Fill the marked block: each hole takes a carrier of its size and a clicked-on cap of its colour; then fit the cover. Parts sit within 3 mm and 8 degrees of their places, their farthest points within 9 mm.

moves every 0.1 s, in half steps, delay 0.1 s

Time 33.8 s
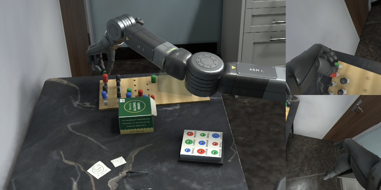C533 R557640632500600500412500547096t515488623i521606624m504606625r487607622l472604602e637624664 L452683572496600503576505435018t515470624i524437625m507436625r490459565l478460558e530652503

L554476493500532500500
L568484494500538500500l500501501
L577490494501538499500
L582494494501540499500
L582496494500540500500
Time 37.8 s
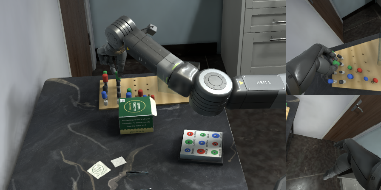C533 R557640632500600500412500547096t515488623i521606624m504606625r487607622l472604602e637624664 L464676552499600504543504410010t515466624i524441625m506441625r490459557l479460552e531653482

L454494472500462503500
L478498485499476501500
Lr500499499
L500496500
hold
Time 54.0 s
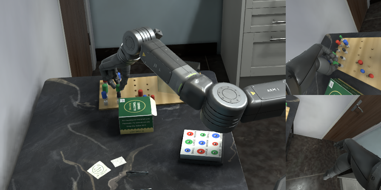C533 R557640632500600500412500547096t515488623i521606624m504606625r487607622l472604602e637624664 L466680538496600503577505436006t515465624i524445626m506443625r490457556l478458551e537653465

L501508501
L501510501
L501508501t500490497m500504499
L503508500
L503506500
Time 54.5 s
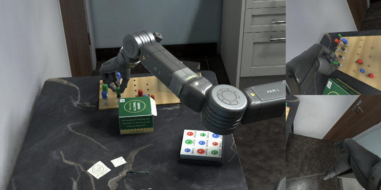C533 R557640632500600500412500547096t515488623i521606624m504606625r487607622l472604602e637624664 L466682538497600503577504436006t515465624i524445626m506442625r490457556l478458551e537655464

L503506500
L503504500
L501502499
L500500500t501492497i499505498m500504498
L500500500t500497499i500502499m500501499
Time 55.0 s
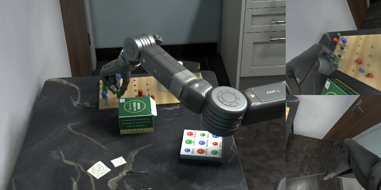C533 R557640632500600500412500547096t515488623i521606624m504606625r487607622l472604602e637624664 L466684538496600503576504436006t514465624i524445626m506442625r490457556l478458551e537655464

Lt500501500i500499500m500499500
Lt500501500i500498500m500498500
L503498500t500502500i500498500m500498500
Lt500502500i500497500m500498500
Lt500505500i500493500m500495500r500501501l500501501
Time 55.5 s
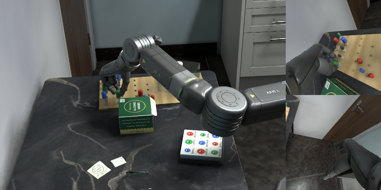C533 R557640632500600500412500547096t515488623i521606624m504606625r487607622l472604602e637624664 L466685538496600503577505436010t514467624i525443625m506440625r490457556l478458551e537656464

Lt501504500i499493500r500500503l500500503
Lt501502500r500501504l500501504
Lr500503504
L501496501r500502505l501502505
L498496504r500501505
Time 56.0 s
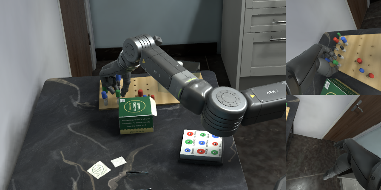C533 R557640632500600500412500547096t515488623i521606624m504606625r487607622l472604602e637624664 L466685538496600503577504436021t515471624i524435625m506435625r490459560l478459555e537656464

L500488506500498500500
L503476506500496500500r500500502l500500502
L519466512501488501500
L546464525501476501500r500500501
L570478539500466500500e504476502
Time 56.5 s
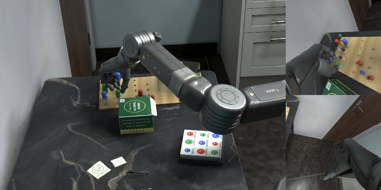C533 R557640632500600500412500547096t515488623i521606624m504606625r487607622l472604602e637624664 L467682540496600503579505439020t515471624i524435625m506435625r490460565l478461559e537654465

L582504546499462499500l501500500
L574526540500462500500
L547540527500462500500
L521532513500468500500
L507514504
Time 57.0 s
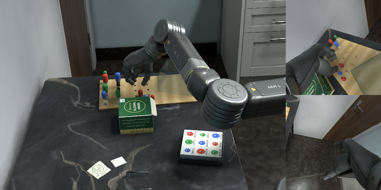C533 R558640632500600500412500547096t515488623i521606624m504606625r487607622l472604602e637624664 L482684548495600502594505466021t515471624i524435625m506435625r490460566l479461560e537651466

hold
hold
hold
hold
hold
L503498500
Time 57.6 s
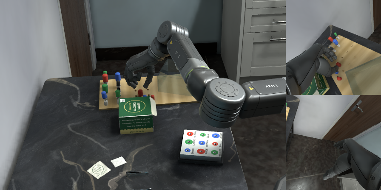C533 R557640632500600500412500547096t515488623i521606624m504606625r487607622l472604602e637624664 L483686549495600501596505472021t515471624i524435625m506435625r490460566l479461560e536652467

L503500500
hold
hold
hold
L501504499
L500512497
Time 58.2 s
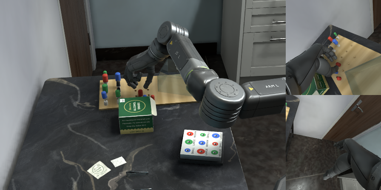C533 R557640632500600500412500547096t515488623i521606624m504606625r487607622l472604602e637624664 L483686549495600501596505472021t515471624i524435625m506435625r490460566l479461560e536652467

L501520499
L501522499t500498500i500503500m500503500
L503518500t500496500i500505500m500505500
L503510500i500505500
Lt500497500i500505500m500505500
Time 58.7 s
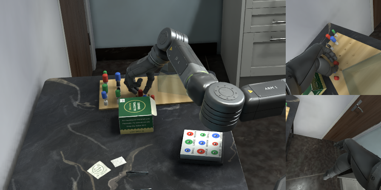C533 R557640632500600500412500547096t515488623i521606624m504606625r487607622l472604602e637624664 L483691549495600501596505472015t515468624i524439626m506439625r490460566l479461560e536654466

Lt500497500i500505500m500505500
Lt500497501i500506500m500505500
Lt500501501i500503500m500505500
Lt501497499i499502499m500501499
L503496500t501491497i499503498m500502498r500500498l500500498
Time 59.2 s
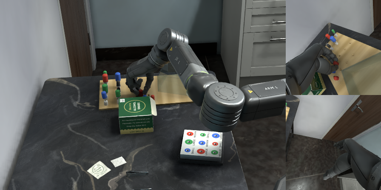C533 R558640632500600500412500547096t515488623i521606624m504606625r487607622l472604602e637624664 L483691549495600501596505472009t515468625i524444626m506444626r490460566l479461560e536654466

L501486501t501486495i499504498m500503497r500500497
L497468503500502500500t501488496i499505498l501500497
L480448508500504500500i499507498m500506498r500500497e495476521
L461438514500508500500r500500497l501499497
L437444524500510500500
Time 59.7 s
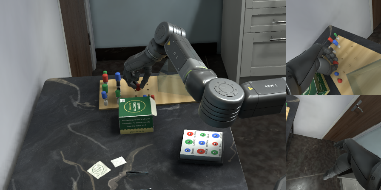C533 R558640632500600500412500547096t515488623i521606624m504606625r487607622l472604602e637624664 L480685550495600501595505471006t515465624i524443626m506443625r490460562l479461556e536652468

L426458529500510500500r500500497l500500498
L434476526500508500500l500500498
L454486518501508501500r500499497l500500498
L476494509
L491496503500502503500l500499498
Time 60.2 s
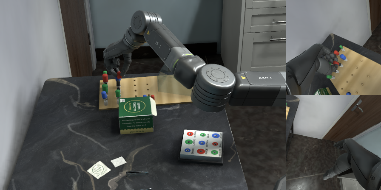C533 R557640632500600500412500547096t515488623i521606624m504606625r487607622l472604602e637624664 L465678556496600502593504463006t515465624i525444626m506444625r490460558l479460553e532649480

hold
Lr499499499
hold
L501498499
L503502497r500499499l500499499
L503504497
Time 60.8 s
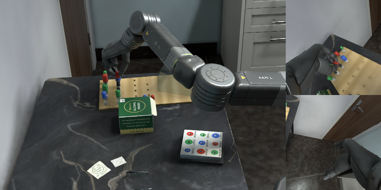C533 R557640632500600500412500547096t515488623i521606624m504606625r487607622l472604602e637624664 L465678556495600502593505463006t515465624i525444626m506444625r490458557l478459551e532649481

L503506497
L501506499
L503506500
L503506500
L501508499
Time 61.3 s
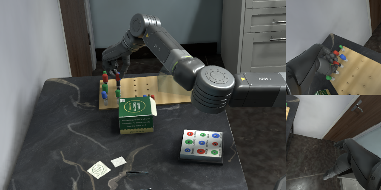C533 R557640632500600500412500547096t515488623i521606624m504606625r487607622l472604602e637624664 L465680555495600502593505463006t515465624i525444626m506444625r490458556l478458551e532650480

L501510499
L501510499
L501508499e500502500
L501506499e498496504
L501506499
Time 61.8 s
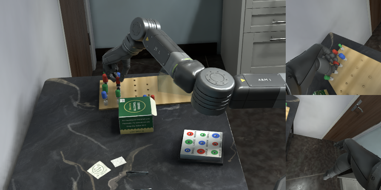C533 R557640632500600500412500547096t515488623i521606624m504606625r487607622l472604602e637624664 L465683555495600502593505463006t515465624i525444626m506444625r490458556l478458551e532651479

L503504500
L503504500
L503502500
Lt501495499i499503499m500503499
L501500499t500501500i500501500m500501500
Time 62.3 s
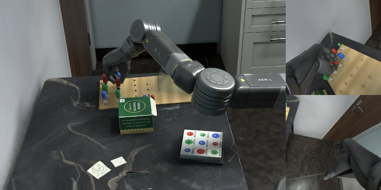C533 R557640632500600500412500547096t515488623i521606624m504606625r487607622l472604602e637624664 L465684555495600502593505463006t515465624i525444626m506444626r490458556l478458551e532651479

Li500499500m500499500
Lt500501500i500498500m500498500
L503498500t500501500i500497500m500497500
Lt500502500i500497500m500497500
Lt500505500i500493500m500493500r500500503l500502503
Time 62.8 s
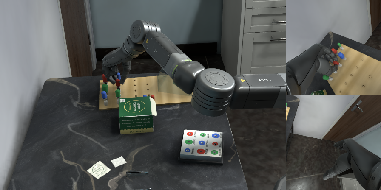C533 R557640632500600500412500547096t515488623i521606624m504606625r487607622l472604602e637624664 L465685555495600502593505463011t515468624i525441626m506441626r490458556l478458551e532651479

Lt500503500i499494500r500501504
Lm500496500r500503504l501502506
Li499499500r500501505l501500504
L500496500l501500502
L499496501r500500504l500500502
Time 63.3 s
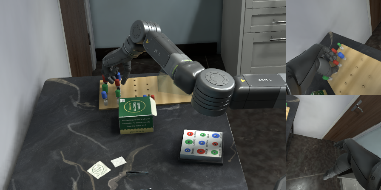C533 R557640632500600500412500547096t515488623i521606624m504606625r487607622l472604602e637624664 L465685555495600502593505463021t515471624i524435626m506435626r490460562l479460556e532651479

L499488501500502500500r500500502
L501478501500504500500r500500502l500500502
L511468495500514500500r500500502
L526464487500526500500
L542470474500536500500t500499500i500502499m500502499l501501501
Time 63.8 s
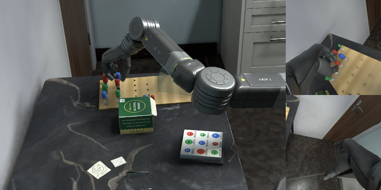C533 R557640632500600500412500547096t515488623i521606624m504606625r487607622l472604602e637624664 L465681555496600502590505457021t515471624i524435626m506435626r490460566l478460559e532650479

L558484465500540500500
L566498460500542500500t500499500i500501500m500501500
L569510460501542499500
L565518464501542499500e526520440
L553526469500540500500
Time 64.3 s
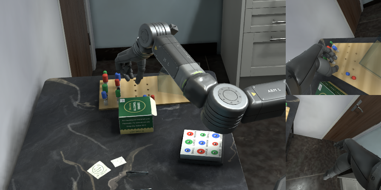C533 R557640632500600500412500547096t515488623i521606624m504606625r487607622l472604602e637624664 L480680546496600503570505429019t515470624i524437626m506436626r490460566l479461559e537654464

L539528477500540500500
L523524487499542499500
L511518495500534497500
hold
hold
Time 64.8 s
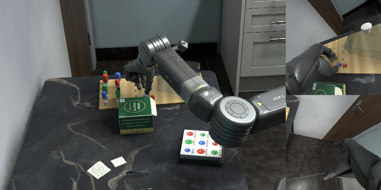C533 R557640632500600500412500547096t515488623i521606624m504606625r487607622l472604602e637624664 L486686542498600504545505411019t515470624i524437626m506436626r490460566l479461559e541658456

hold
hold
L503508500
L504518499
L504526499
L503526500t500498500i500503500m500503500
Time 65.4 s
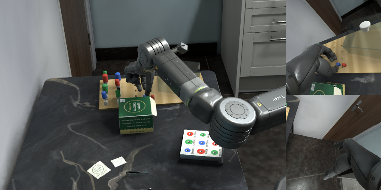C533 R557640632500600500412500547096t515488623i521606624m504606625r487607622l472604602e637624664 L487688542498600504544505410019t515470624i524437626m506436626r490460566l479461559e541659456

L501522501t500496500i500506500m500506500
L503514500t500496500
Lt500496500i500506500m500506500
Lt500496500i500506500m500506500
Lt500496500i500506500m500506500
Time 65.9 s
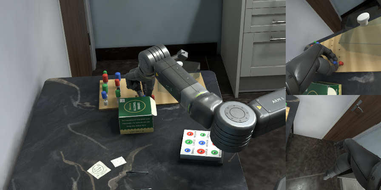C533 R557640632500600500412500547096t515488623i521606624m504606625r487607622l472604602e637624664 L487693542498600504544505410008t515466624i524443626m506442626r490460566l479461559e541661455

Lt500498499i500502499m500501499
Lt500494498i499503498m500502498r500500499l500500499
L501496501t501489496i499504498m500504497r500500497l500500497
L500484500500498500500t501488496i499505498m500505497
L494466503500492500500t501488496m499506497r500500497l501500497
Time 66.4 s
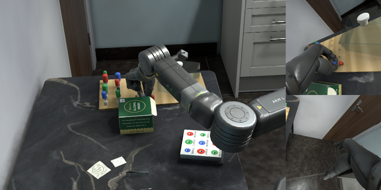C533 R557640632500600500412500547096t515488623i521606624m504606625r487607622l472604602e637624664 L487693542498600504544505410004t515465624i524446625m506445625r490460565l479461558e541661455

L476448506499480501500i498506498r500500497l501499497e489476521
L453442511499470501500r500500497e480466540
L429448518499464501500t501490497r500500497l500500498
L419462522500462500500r500500497l500500498
L427478519500462500500
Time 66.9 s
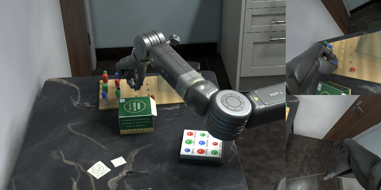C533 R557639632500600500412500547096t515488623i521606624m504606625r487607622l472604602e637624664 L478682544497600504560504420003t515463624i524446626m506446625r490460561l479460554e538655462

L444488514500464503500
L473494506500476503500m500505498r500499498l500499499
L493496501
hold
Lr499499499l500499499
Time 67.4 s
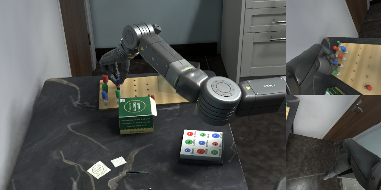C533 R557640632500600500412500547096t515488623i521606624m504606625r487607622l472604602e637624664 L466679547497600503577505436003t515464624i524446626m506446625r490459557l479459552e535653471

hold
L501500501
L501502501r500498499
L503506500
L503508500
L503508500
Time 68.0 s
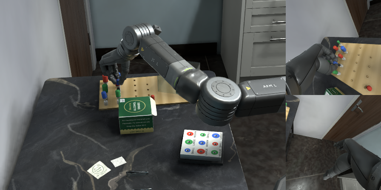C533 R557640632500600500412500547096t515488623i521606624m504606625r487607622l472604602e637624664 L466680547496600503577505436003t515464624i524446626m506446625r490457556l478458551e535653471

L503506500
L501506499
L501506499
L500508500
L501508501
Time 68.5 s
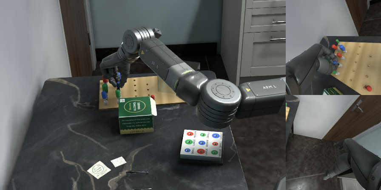C533 R557640632500600500412500547096t515488623i521606624m504606625r487607622l472604602e637624664 L466683547496600503577505436003t515464624i524446626m506446625r490457556l478458551e535654470

L501506501
L503504500
L501504499
hold
L501502501
